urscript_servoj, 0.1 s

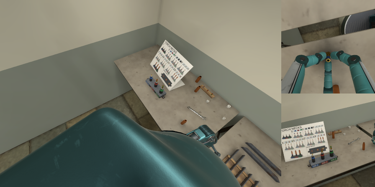R joints 17 7 96 -23 -69 -144, 449 -152 27, 0 0 -100, -63 78 0, 14, tips 0 -14 152, 13 8 152, -14 8 152. Torso joints 787. Base. Camera 75 52 817, 34 40 -85, 76 -65 0
servoj([0.2918, 0.1186, 1.6675, -0.3938, -1.2063, -2.5122])
rq_move(231)
set_thumb([0.000, -0.014, 0.152])
set_index([0.013, 0.008, 0.152])
set_middle([-0.014, 0.008, 0.152])
set_torso([0.787])
set_base([0.000, 0.000, 0.0000])

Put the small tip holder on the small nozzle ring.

servoj([0.2918, 0.1181, 1.6689, -0.3940, -1.2049, -2.5116])
rq_move(245)
set_thumb([0.000, -0.009, 0.152])
set_index([0.009, 0.006, 0.152])
set_middle([-0.010, 0.006, 0.152])
set_base([0.000, 0.000, 0.0004])
